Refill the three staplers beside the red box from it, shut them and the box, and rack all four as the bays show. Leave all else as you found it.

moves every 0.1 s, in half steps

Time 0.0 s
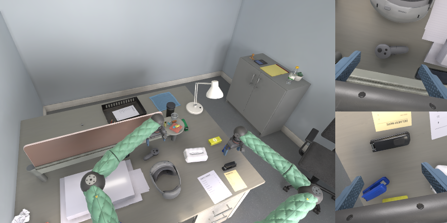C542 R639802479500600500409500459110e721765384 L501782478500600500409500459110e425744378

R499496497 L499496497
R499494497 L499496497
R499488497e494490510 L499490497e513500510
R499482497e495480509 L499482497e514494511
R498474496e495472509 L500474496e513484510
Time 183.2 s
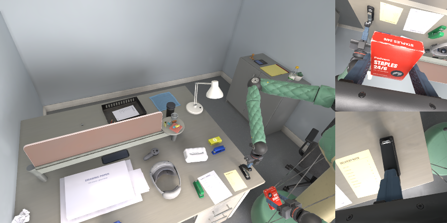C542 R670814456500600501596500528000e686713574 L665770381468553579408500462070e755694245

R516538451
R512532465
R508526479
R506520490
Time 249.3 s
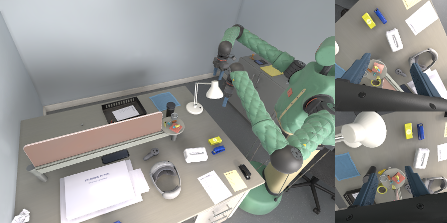C542 R602694557500600500543500410052e658653671 L602694490500600500458500409076e637667373

B500509499
B500505500
B497504498
B491509493
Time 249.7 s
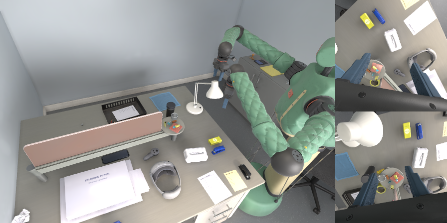C542 R601694555500600500543500410052e658653668 L602694488500600500458500409076e637667370

B483518486
B475526480
B468534475
B463540472
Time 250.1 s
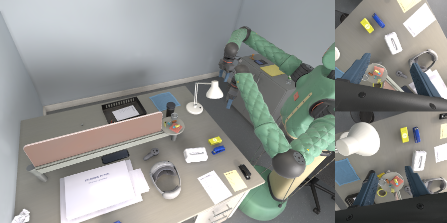C542 R613694553500600499537499407052e676653661 L610693486500600499453499412076e638667365

B460544469
B457547466
B457547465
B457547466
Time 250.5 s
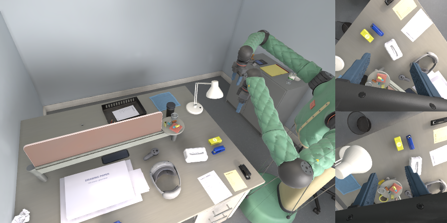C542 R633693544500600500528500404052e705653647 L623693478500600500444500417076e638667357

B458546467
B462541471
B468534475
B475527480
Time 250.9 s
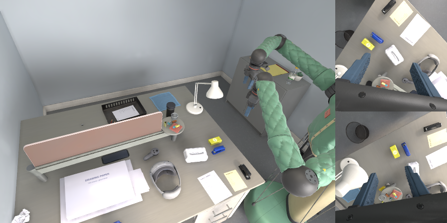C542 R650693535500600500519500402052e731653632 L634693470500600500437500422076e638667349

B482520486
B490510493
hold
hold
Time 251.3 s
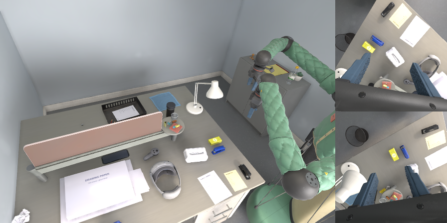C542 R654694533500600500516500401052e739654627 L636694468500600500435500424076e638667347

hold
hold
hold
hold
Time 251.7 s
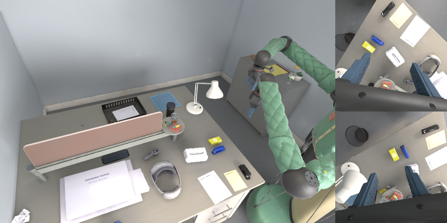C542 R654694534500600499516499401052e739653627 L636694469500600500435500424076e638667346

hold
hold
hold
hold
